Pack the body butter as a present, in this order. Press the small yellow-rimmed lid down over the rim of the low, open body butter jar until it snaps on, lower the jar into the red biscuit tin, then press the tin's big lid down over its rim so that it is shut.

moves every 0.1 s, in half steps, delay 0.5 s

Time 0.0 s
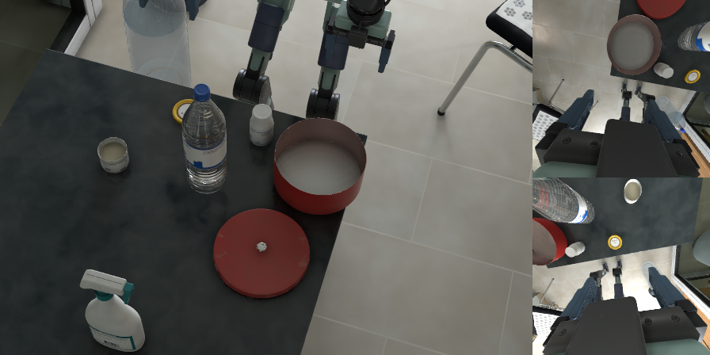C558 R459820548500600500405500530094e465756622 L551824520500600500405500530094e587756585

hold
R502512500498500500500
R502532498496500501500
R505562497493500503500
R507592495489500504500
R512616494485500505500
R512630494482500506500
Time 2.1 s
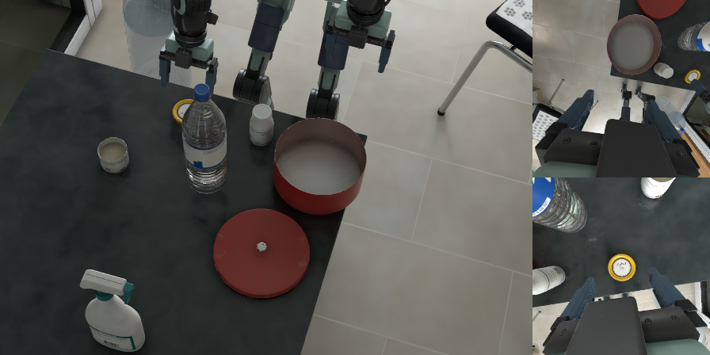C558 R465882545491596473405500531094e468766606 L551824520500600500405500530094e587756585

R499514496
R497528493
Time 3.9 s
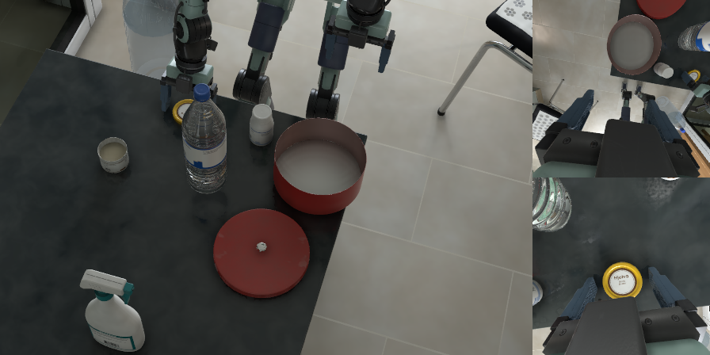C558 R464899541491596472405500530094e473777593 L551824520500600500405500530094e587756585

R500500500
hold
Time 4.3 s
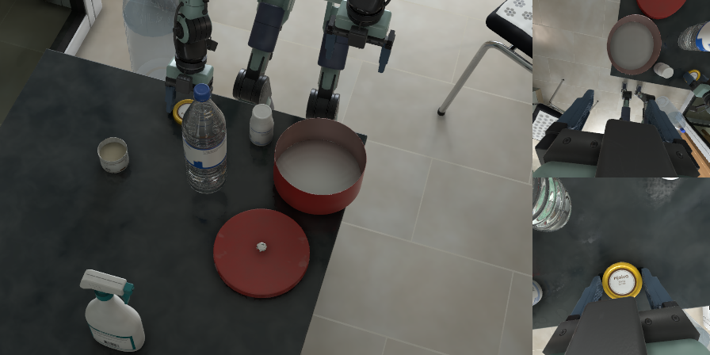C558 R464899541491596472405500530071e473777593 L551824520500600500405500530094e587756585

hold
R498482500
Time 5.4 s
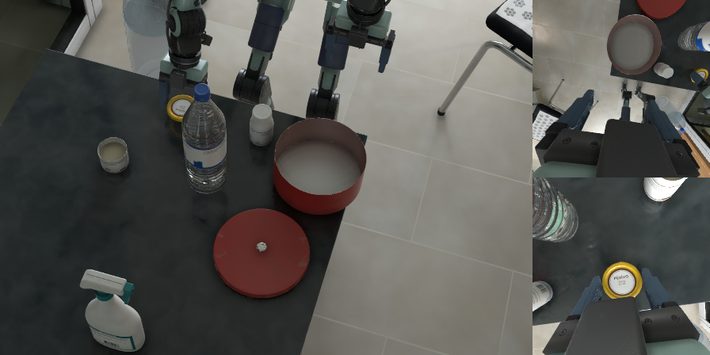C558 R460891538491596472405500530071e468775598 L551824520500600500405500530094e587756585

R409470420
R414472425
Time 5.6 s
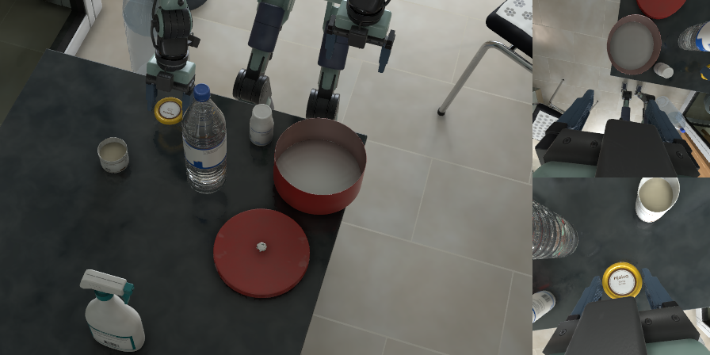C558 R453887532491596473405500530071e461776600 L551824520500600500405500530094e587756585

R430486439498500502500
R448502456
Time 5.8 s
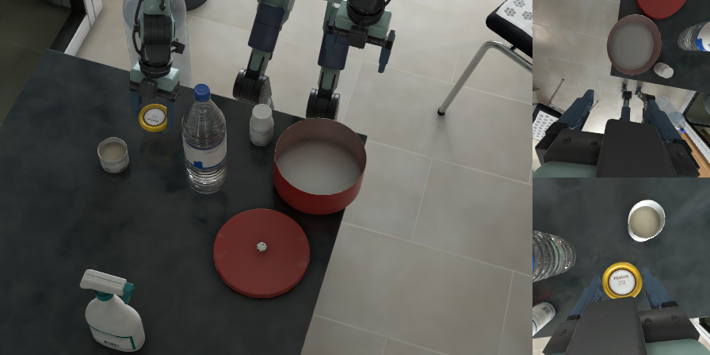C558 R445884525491596473405500530071e457780600 L551824520500600500405500530094e587756585

R471512475
R487514487
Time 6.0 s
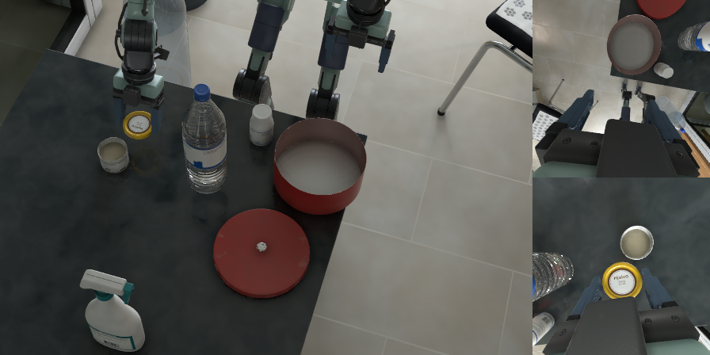C558 R437882518491596473405500530071e454786598 L551824520500600500405500530094e587756585

hold
hold
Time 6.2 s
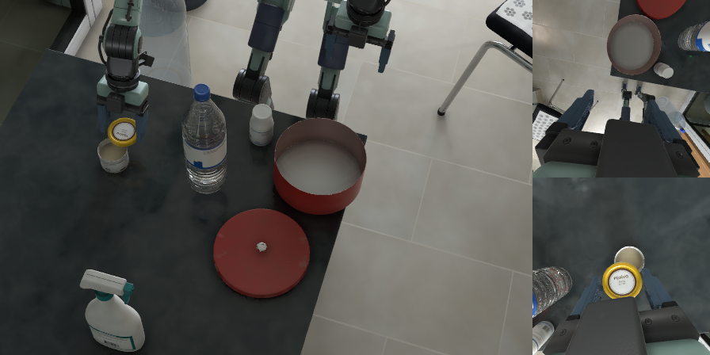C558 R431879512492596473405500530071e452792596 L551824520500600500405500530094e587756585

hold
hold
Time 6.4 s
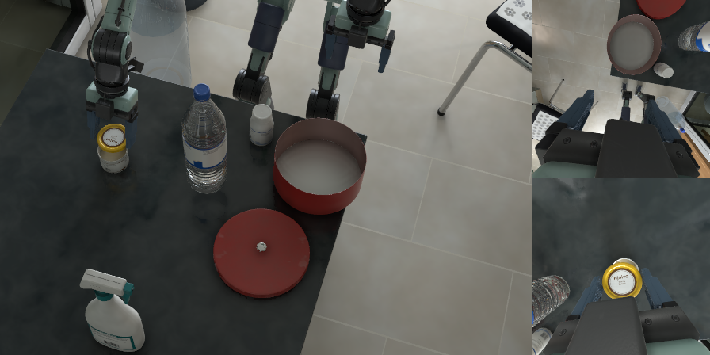C558 R426880508491596472405500530071e452799593 L551824520500600500405500530094e587756585

R500516502
R499530504
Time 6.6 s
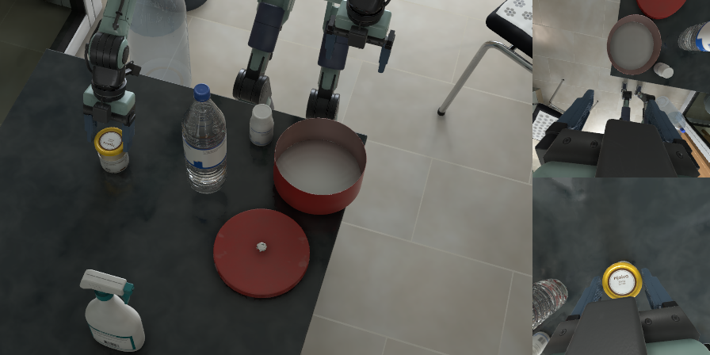C558 R425881507491596472405500530071e452802592 L551824520500600500405500530094e587756585

R501540504
R500536502
R500530500
R500526500
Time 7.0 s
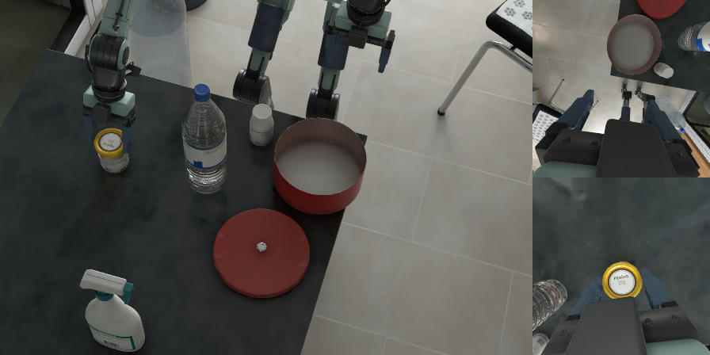C558 R425881507491596472405500530071e452802592 L551824520500600500405500530094e587756585

R500526500
R502526502
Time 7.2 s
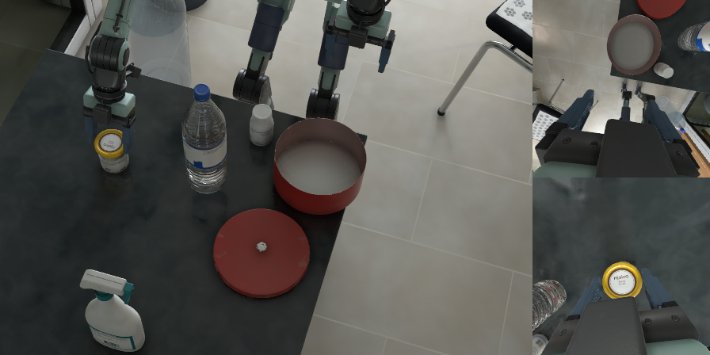C558 R425883508491596472405500530071e452803592 L551824520500600500405500530094e587756585

R502528502
hold
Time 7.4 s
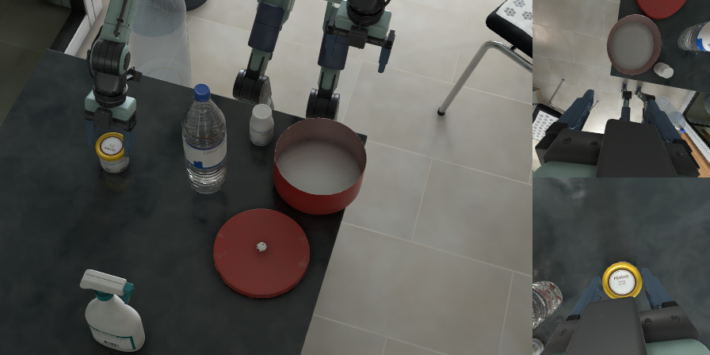C558 R425886508491596472405500530071e452804591 L551824520500600500405500530094e587756585

hold
R502516502 L516500493
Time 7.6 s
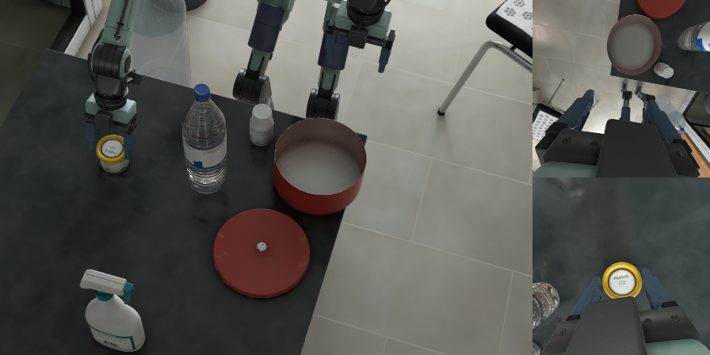C558 R425888508491595472405500530071e452806591 L551824520500600500405500530094e587756585

R502504502 L540500486
R502488500 L573500477
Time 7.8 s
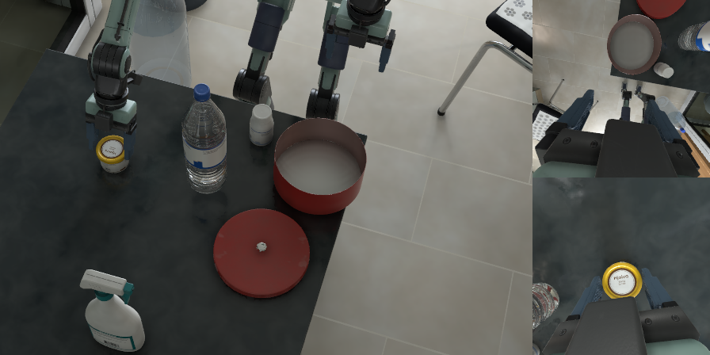C558 R425888508491595471405500530071e452806591 L551824520500600500405500530094e587756585

R503470503 L598500473
R513438505500498500500 L613500470
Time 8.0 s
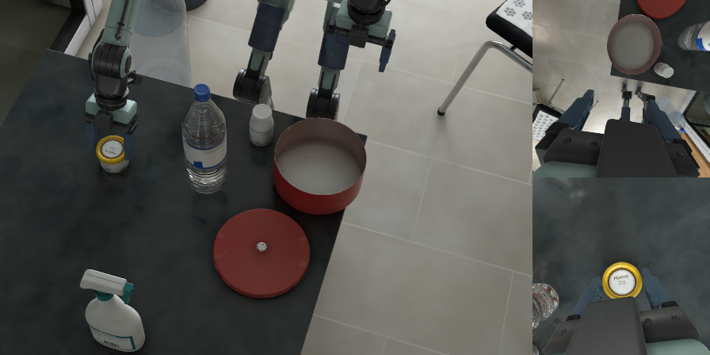C558 R425889508491595471405500530071e451806591 L552824520500600500405500530094e587756585

R528414512500496500500 L615500471
R562418526500494500500e507406534 L598500475
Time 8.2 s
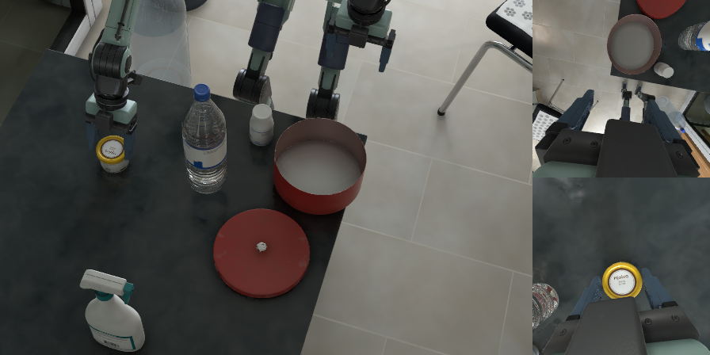C558 R425889508491595471405500530071e451806591 L552824520500600500405500530094e587756585

R595436544 L572500481
R619456553500494500500 L541500491
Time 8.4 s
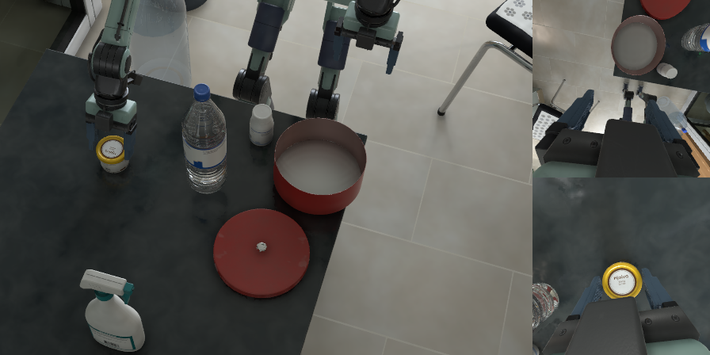C558 R425889508491595471405500530071e451805591 L557824519500600500405500530094e589756586

R626460559
R626464559500494498500
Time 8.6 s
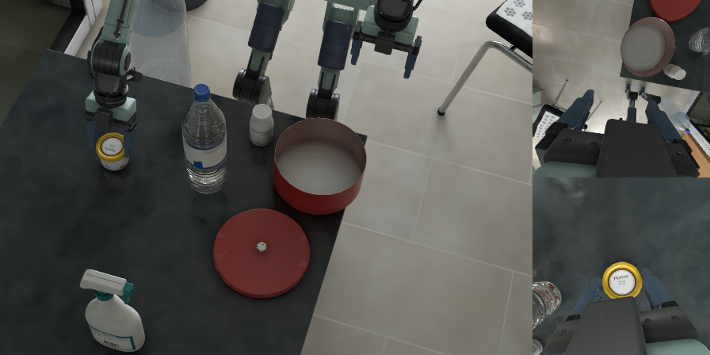C558 R426885508491596472405500530071e452803592 L566824516500600500405500530094e591756586

R626464559
R626464559502494498500
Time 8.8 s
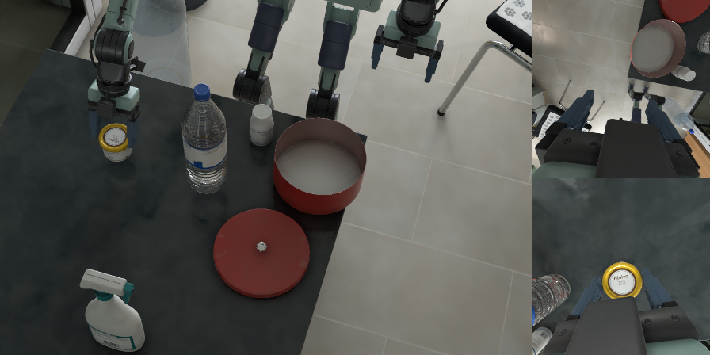C558 R429877510491595472404500529071e452795594 L575824514500600500405500530094e593756586

R627464555502494500500
R629462547502494500500
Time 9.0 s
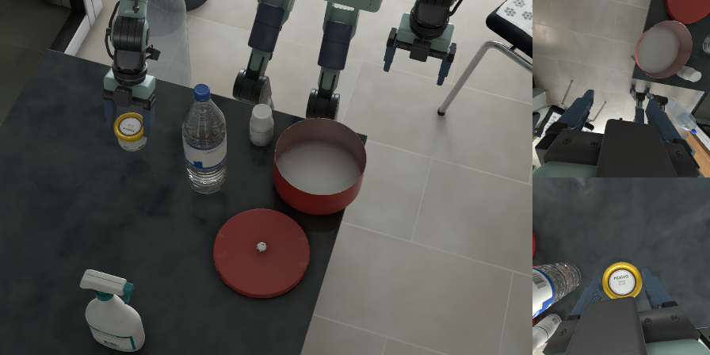C558 R439873514491595471404500527071e454786598 L580824513500600500405500530094e594757586

R632462532500494500500
R633460509500494500500
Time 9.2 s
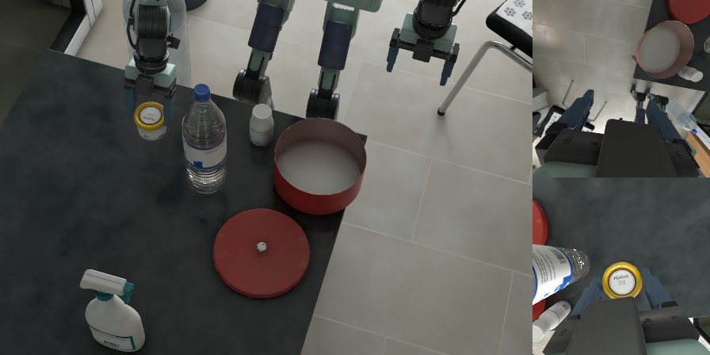C558 R450870519492595471403500526071e458778601 L580824513500600500405500530094e594757586

R633460485500494500500
R630462460500494500500
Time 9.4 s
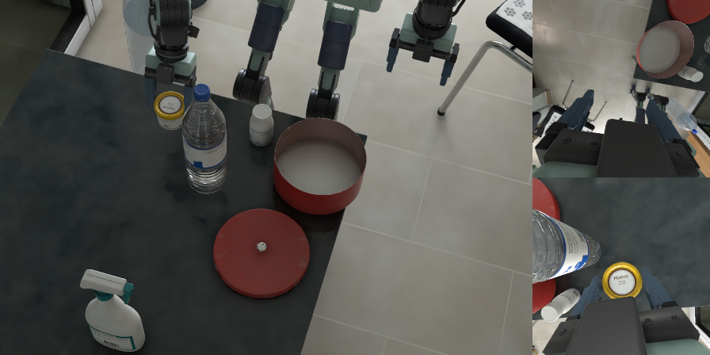C558 R460867524493595471403500525071e461771605 L580824513500600500405500530094e594757586

R624462440
R621464429500494498500
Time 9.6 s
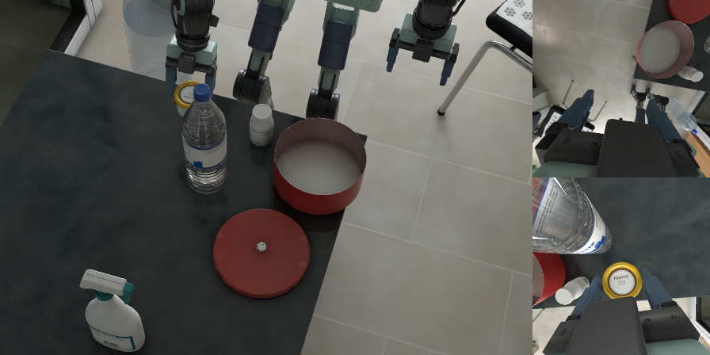C558 R471864528493595471403500523071e465767607 L580824513500600500405500530094e594757586

R618462424
R618464424498494500500
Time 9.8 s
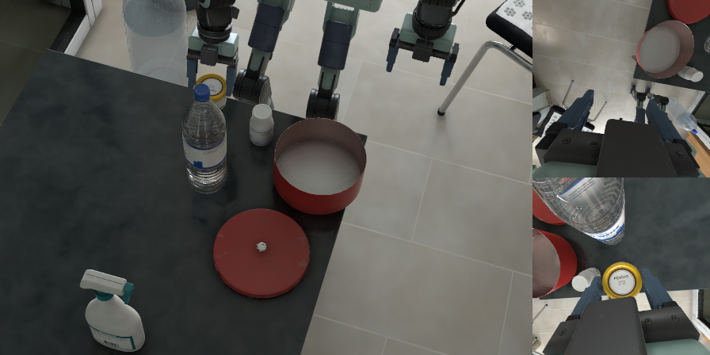C558 R482861530493595471402500521071e470764608 L580824513500600500405500530094e594757586

R616464423498494500500e575556441
R618474424498494500500e583568439
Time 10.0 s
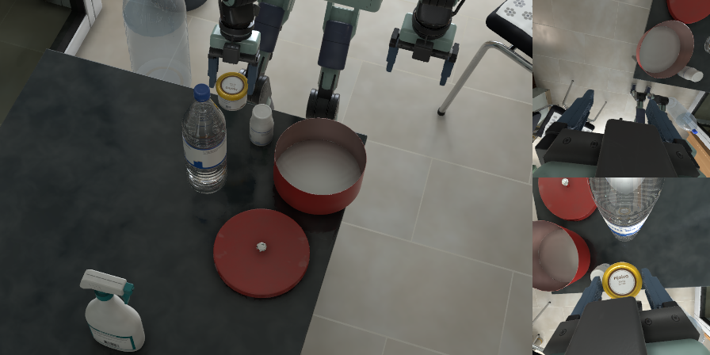C558 R493857528494596471402500520071e474764606 L580824513500600500405500530094e594757586

R613488425500494500500
R596526436498494500500
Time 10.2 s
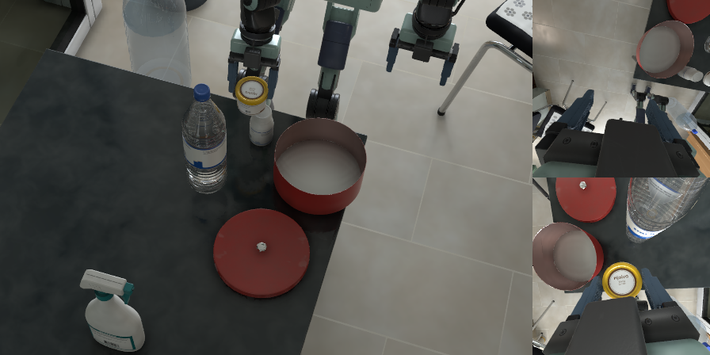C558 R503854522494596471402500518071e480766601 L580824513500600500405500530094e594757586

R575562451498494500500
R542578470498494500500
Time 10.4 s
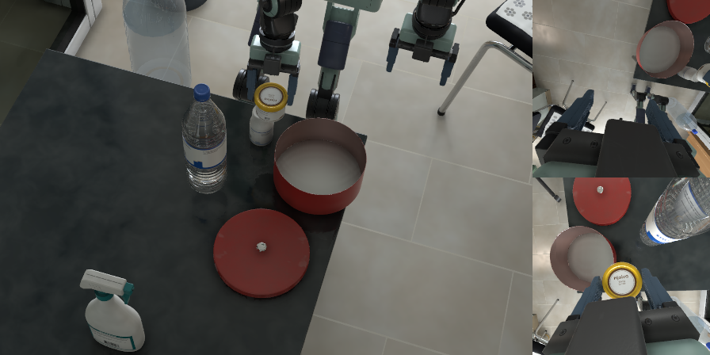C558 R513851516495596472401500517071e486770596 L580824513500600500405500530094e594757586

R518568486
R503540495
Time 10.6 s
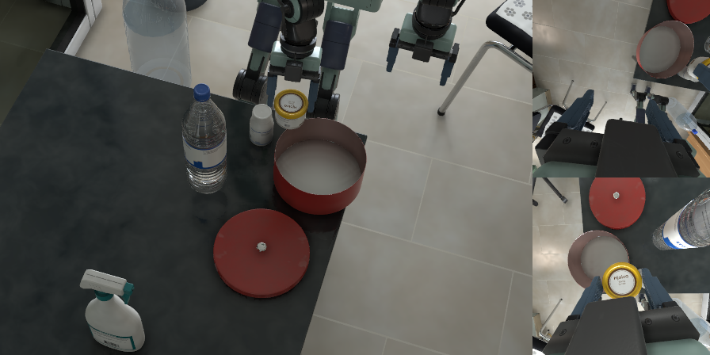C558 R523849509496596471401500515071e492775591 L580824513500600500405500530094e594757586

hold
hold
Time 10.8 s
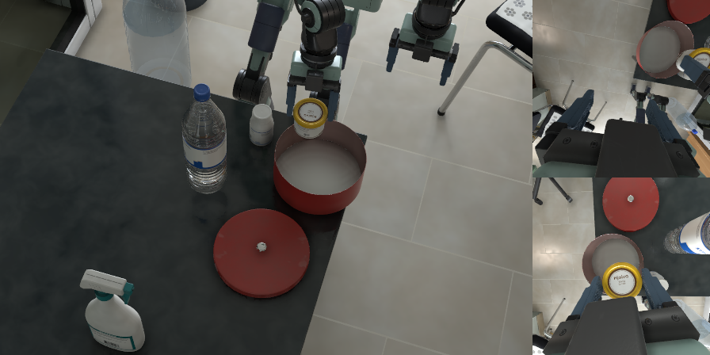C558 R532849504496596472401500513071e501782586 L580824513500600500405500530094e594757586

hold
R500514500
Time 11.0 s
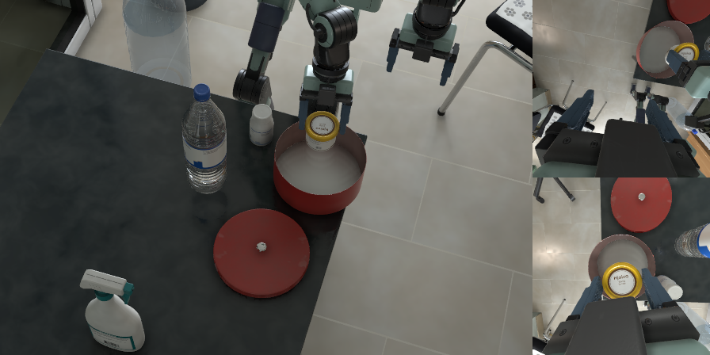C558 R537856501497596471401500512071e505789583 L580824513500600500405500530094e594757586

R500532500
R500560500
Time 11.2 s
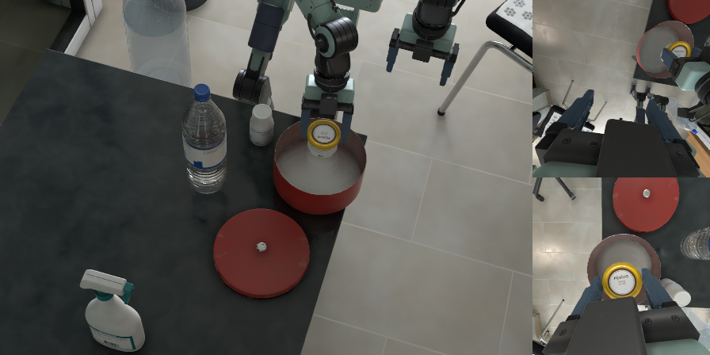C558 R538861500497596471401500511071e505791582 L580824513500600500405500530094e594757586

R500580500
R498592500
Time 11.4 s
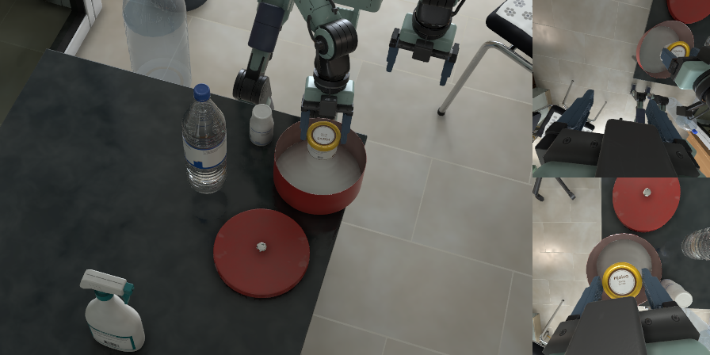C558 R538861500497596471401500511071e505791582 L580824513500600500405500530094e594757586

R498596500
R498582500
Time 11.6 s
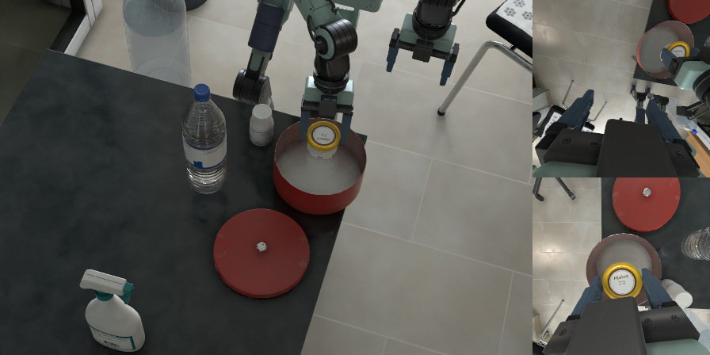C558 R538862500497596471401500511071e505791582 L580824513500600500405500530094e594757586

R500564500
R500542500
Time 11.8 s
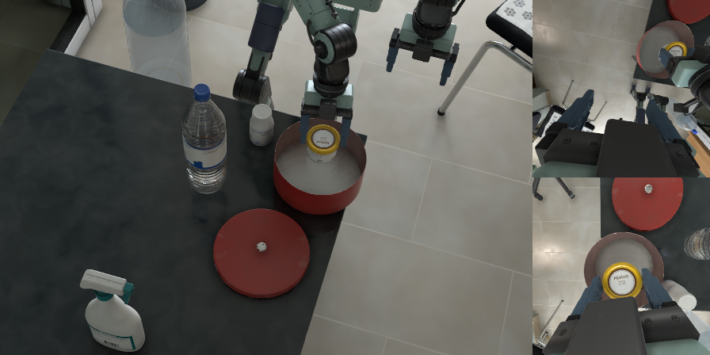C558 R538866500497596471401500511071e506793582 L580824513500600500405500530094e594757586

R502528500
R500516500
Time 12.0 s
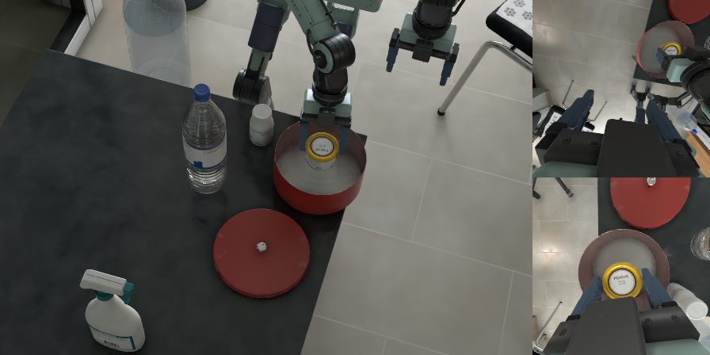C558 R538874500497596471401500511071e506796580 L580824513500600500405500530094e594757586

hold
hold
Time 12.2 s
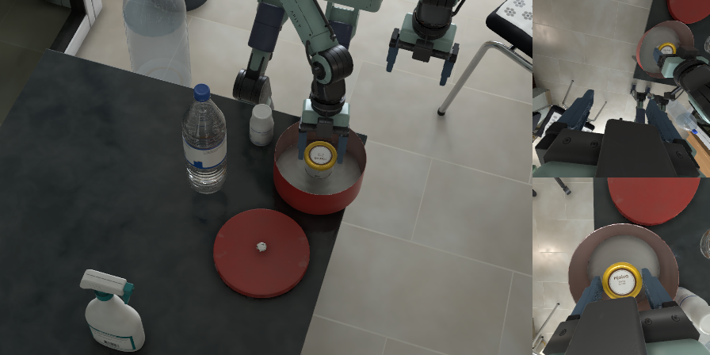C558 R537882500497596471401500511071e506800579 L580824513500600500405500530094e594757586

R500504500500500500517
hold
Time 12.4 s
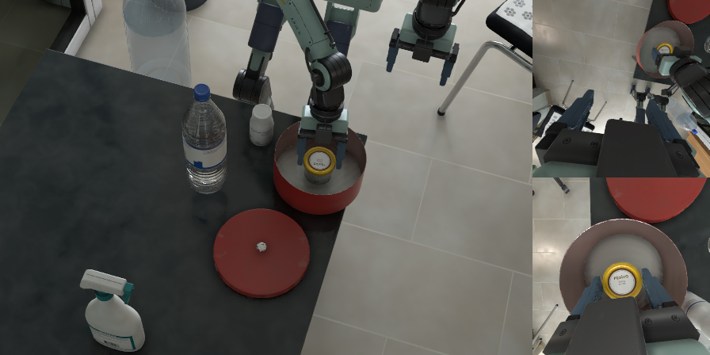C558 R537886500497596471401500511071e507802579 L580824513500600500405500530094e594757586

hold
hold
